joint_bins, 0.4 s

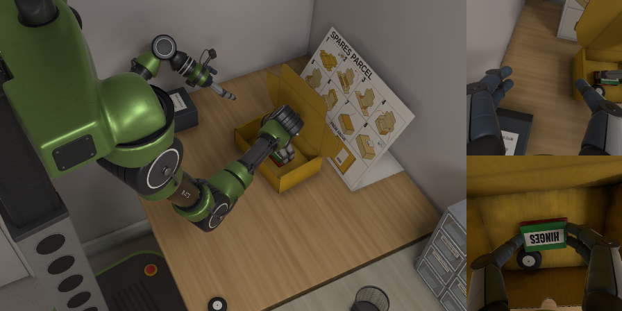R joints -18 18 78 36 -76 101, 596 0 792, 18 0 -98, 0 -100 0, 63, tips 0 -41 145, 12 40 147, -12 40 146. L joints 15 -8 121 49 -86 68, 537 231 916, 67 -1 -74, -1 -100 0, 100, tips 0 60 145, 12 -58 147, -12 -58 147. Torso joints 616. Base. Camera -122 -829 2121, 35 52 -78, 83 -55 0

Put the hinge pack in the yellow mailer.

127 124 140 125 127 130 138 128 111 131 128 144 130 128 143 129 124 126 129 126 132 130 137 128 114 128 128 140 128 128 141 128 128 128 128 128
